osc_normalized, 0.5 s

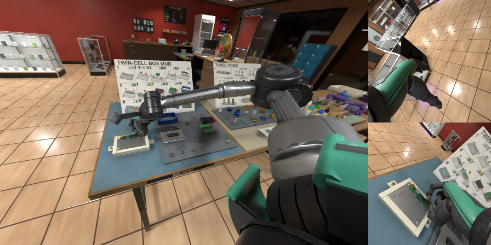R 534 -195 37, 6 1 -100, 100 -4 6, 0, tips 10 38 106, 25 53 108, 6 44 72, -10 41 65, -22 40 58. L 477 359 298, 0 0 -100, -85 -53 0, 96, tips 15 12 123, 21 -106 124, 4 -106 125, -13 -107 122, -28 -104 102. Base. Head -40 30. Camera 130 -59 400, 59 -56 -58, -64 -76 9

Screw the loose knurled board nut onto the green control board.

[0.000, 0.000, 0.000, 0.000, 0.000, 0.000, 1.00, 0.022, -0.011, 0.000, -0.022, 0.009, -0.001, 0.000, 0.000, 0.000, 0.000, 0.000, 0.000, 0.000, 0.000, 0.000, 0.000, 0.000, 0.000, 0.000, 0.000, 0.000, -1.00, 0.000, 0.000, 0.000, 0.000, 0.000, 0.000, 0.000, 0.000, 0.000, 0.000, 0.000, 0.000, 0.000, 0.000, 0.000, 0.000, 0.000, 0.000, 0.000, 0.000]
